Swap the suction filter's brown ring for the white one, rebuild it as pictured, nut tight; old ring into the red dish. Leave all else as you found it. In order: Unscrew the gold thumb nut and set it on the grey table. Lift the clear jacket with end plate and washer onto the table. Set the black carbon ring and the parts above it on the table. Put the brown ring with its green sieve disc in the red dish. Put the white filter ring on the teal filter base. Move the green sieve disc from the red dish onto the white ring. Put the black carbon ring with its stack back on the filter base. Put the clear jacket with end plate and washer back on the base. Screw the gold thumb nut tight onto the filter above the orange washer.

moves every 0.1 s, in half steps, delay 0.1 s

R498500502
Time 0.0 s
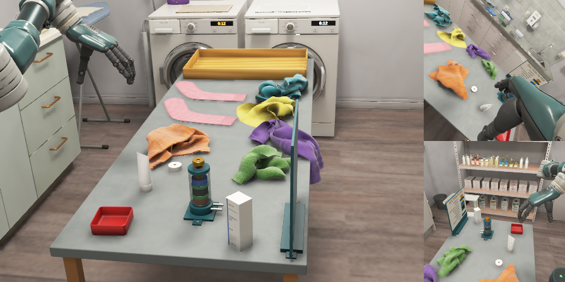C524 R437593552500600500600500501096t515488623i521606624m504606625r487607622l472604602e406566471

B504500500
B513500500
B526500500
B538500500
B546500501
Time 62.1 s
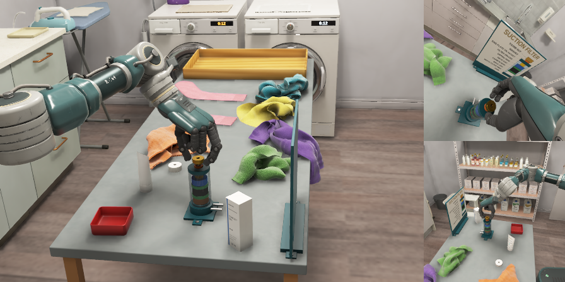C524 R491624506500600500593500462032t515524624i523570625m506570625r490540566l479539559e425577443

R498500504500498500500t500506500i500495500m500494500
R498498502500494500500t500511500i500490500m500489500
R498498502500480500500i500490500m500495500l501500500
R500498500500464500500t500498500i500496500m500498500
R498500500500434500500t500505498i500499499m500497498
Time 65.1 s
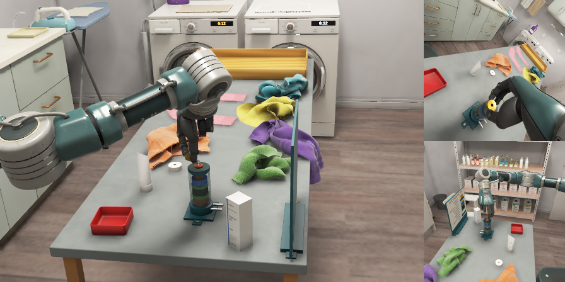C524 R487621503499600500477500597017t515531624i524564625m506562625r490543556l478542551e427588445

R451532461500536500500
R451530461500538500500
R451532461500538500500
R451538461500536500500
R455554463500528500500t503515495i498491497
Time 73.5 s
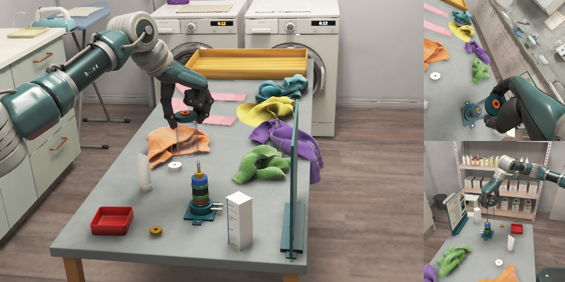C524 R484604508500600499584500554039t515519624i524573625m506573625r490543556l478542551e416577431

R423536522
R425546520
R437556518
R456568513
R474580507
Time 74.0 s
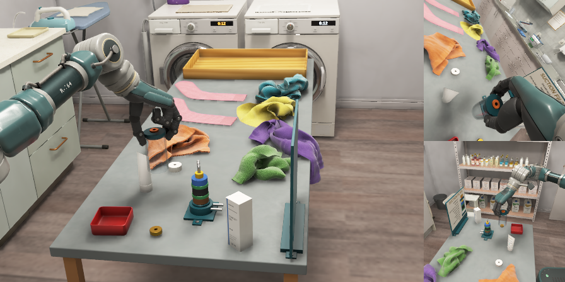C524 R467615512500600499584500554039t515519624i524573625m506573625r490543556l478542551e411581426

R488582504e490532492
R496578502e492528494
R498564502e494522496
R498550502
R498534502
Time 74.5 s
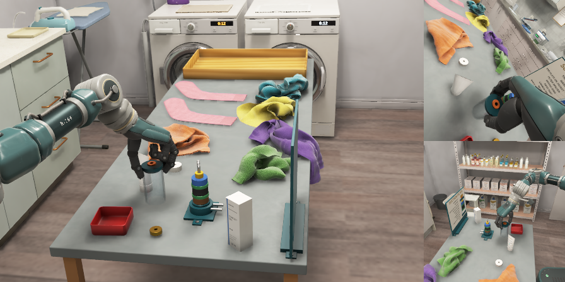C524 R465634513500600500584501554039t515519624i524573625m506573625r490543556l478542551e409589424

R498520502
R498510502
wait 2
Rt500507499i500496499m500497499
Rt501500500i500499500m500499500
R498498500t500499500i500501500m500501500
R498496500t500499500i500502500m500502500
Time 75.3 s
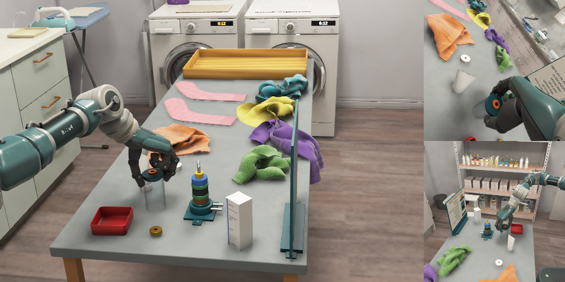C524 R465638513500600500584500554041t515518624i524573625m506574625r490543556l478542551e409591424

Rt500498500i500503500m500503500
R500496502t500498500i500503500m500503500
Rt500495500i500505500m500505500r500498504l500499503
Rt500497500r500499504
Rr500498507l501498506
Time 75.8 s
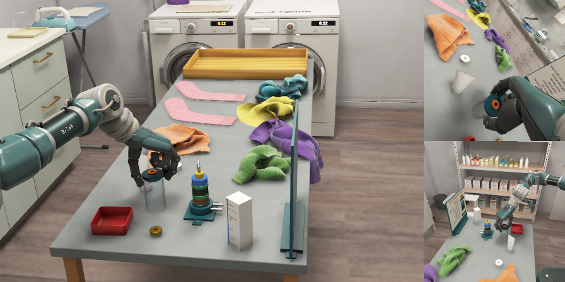C524 R465638513500600500584500554049t515515624i524578625m506578625r490542557l478541551e409591424

Rl501499504
R498496502r500500503l500500503
R498484502r500500502l500500502
R498468502r500500502
R500450502
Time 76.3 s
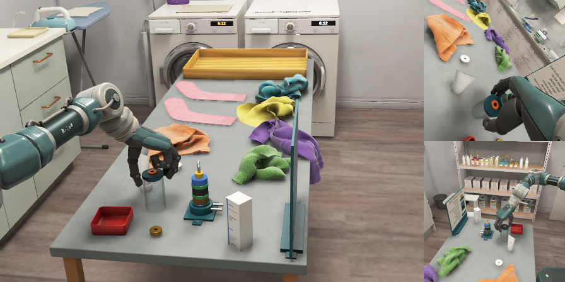C524 R465637513500600500584501554053t515513624i524580625m506581625r490541564l478540558e409590424

R506436500r500500501l501500501
R528440495
R552452489
R576464484
R589466481e523486521
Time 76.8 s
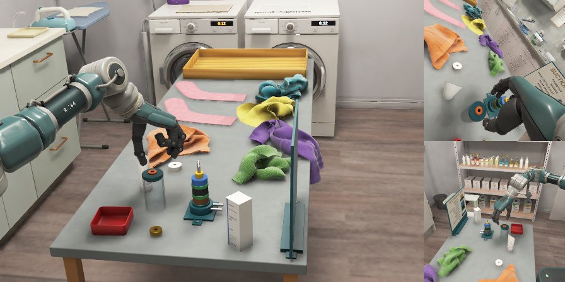C524 R471624511500600500584501554053t515513624i524580625m506581625r490541566l479539559e411585425

R583474482e523488521
R566486484
R540514491500502498500
R520542497
R506572500
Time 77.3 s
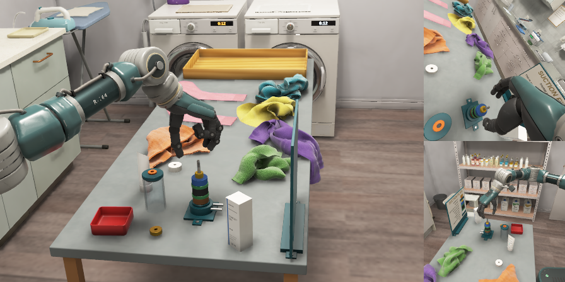C524 R490619507500600500584501554053t515513624i524580625m506581625r490541566l479539559e416584431

R500586500
R496580500
R496562502e496522498
R498540502
R498522502
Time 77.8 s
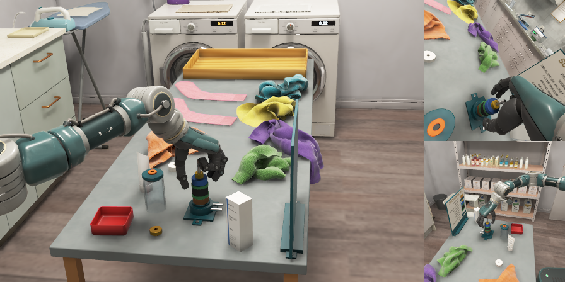C524 R490638507500600500585500553053t515513624i524580625m506581625r490541566l479539559e416592430

R498508502
hold
hold
R498500502t500503500i500497500m500497500
Rt500509500i500491500m500492500
Rt500512500i500488500m500488500
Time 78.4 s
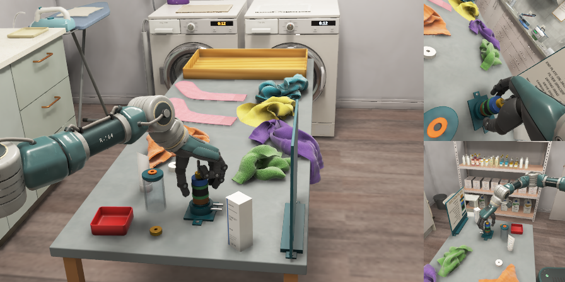C524 R491641507500600500585500553049t515514624i524579625m506579625r490541566l479539559e416593431

Rt500511500i500488500m500488500
Rt500510500i500494500m500489500
Rt500500499i500494500m500495500
Rt500503499i499498499m500499499
Rt501511497i499496498m500497497r500500498l500500498
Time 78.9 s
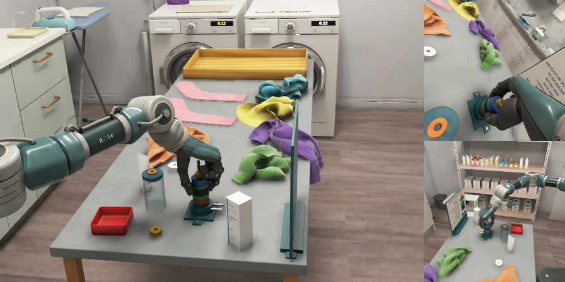C524 R491641507500600500585500553028t515523625i524566626m506567626r490541566l479539559e415593430

Rt501518496i499494498m500494497r500500497
Ri499493498m500493497r500500497l501500497
Rt501516496i499492498m500492498r500500497
Ri499491498m500491497r500500497l501501498
Rr500500497l500500498
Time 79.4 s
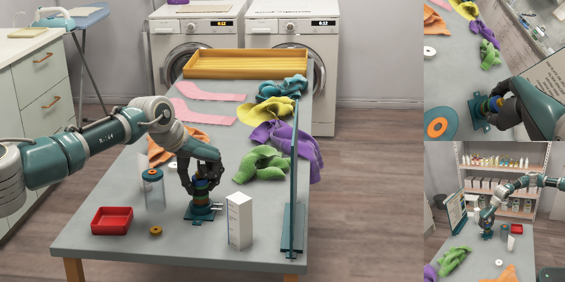C524 R490641507500600500585500553025t515526624i524566625m506567625r490541562l479540556e415593430

Rt502516496r500500497l500500498
hold
R498496502i498492498r500501497l500501498
R498488502t501511497i498495498m500494498
R498478502l500501498
